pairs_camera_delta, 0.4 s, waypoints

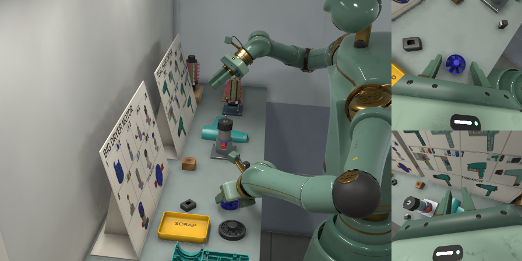R 63 -165 1787, -76 65 3, -35 -44 83, 24. L 99 185 1431, -28 32 90, 93 -14 34, 68. Base. Camera 851, 3 -89 -46

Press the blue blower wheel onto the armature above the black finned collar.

L: position x=-2 y=+17 z=+13 rotation rx=+0.0 ry=-0.1 rz=+0.2 | base forward=+0 left=+0 turn_left=+0.0
